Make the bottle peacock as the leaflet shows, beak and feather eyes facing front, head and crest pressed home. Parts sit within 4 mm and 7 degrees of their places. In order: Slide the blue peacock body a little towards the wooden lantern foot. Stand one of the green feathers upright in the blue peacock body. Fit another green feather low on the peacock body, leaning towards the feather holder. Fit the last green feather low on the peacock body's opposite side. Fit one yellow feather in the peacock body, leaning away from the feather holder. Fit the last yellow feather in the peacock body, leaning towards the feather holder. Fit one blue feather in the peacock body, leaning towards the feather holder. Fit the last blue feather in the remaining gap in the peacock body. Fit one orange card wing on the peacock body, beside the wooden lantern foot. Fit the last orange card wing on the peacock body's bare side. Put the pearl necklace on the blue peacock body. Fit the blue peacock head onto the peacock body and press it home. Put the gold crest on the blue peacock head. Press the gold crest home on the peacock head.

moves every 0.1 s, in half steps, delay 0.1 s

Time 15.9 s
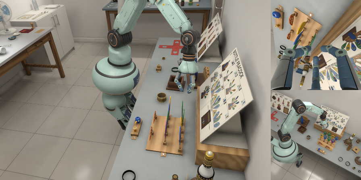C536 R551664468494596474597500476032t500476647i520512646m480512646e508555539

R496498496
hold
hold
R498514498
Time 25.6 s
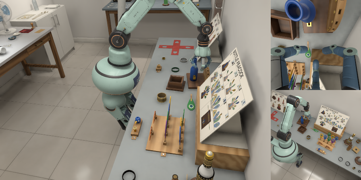C536 R589681541497599486578493437040t500470634i523514633m477513633e527561563

R479534477504522496500t500499502i492495496m508495496
R479534477504522496500t500498499i500499500m500499500
R479534479506524496500t500504497i500499500m500499500
R479536479506524498500t500503499i503502502m496502502
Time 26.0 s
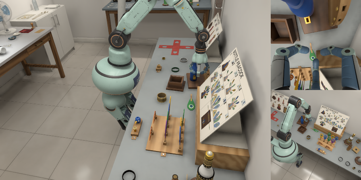C536 R585689536499599490566493425031t500472634i518511631m482510631e528562559

R481534479504522498500
R483534479504522498500
R481534481506524498500
R481534481506524498500
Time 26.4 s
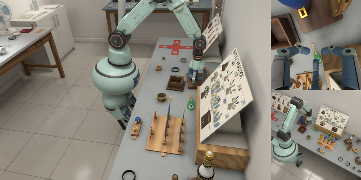C536 R580697532499600495549496413034t500475633i521512632m479512632e531566553

R483530481504520498500
R484526486504518498500
R486524488504518498500
R486524486504514498500
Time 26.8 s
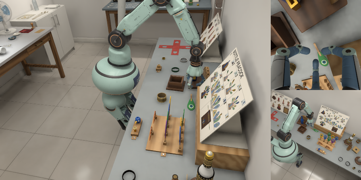C536 R576704528500600499535499406034t500475633i521512632m478512632e532569549

R486524486502508500500
R488520490
R492516494
R496508496
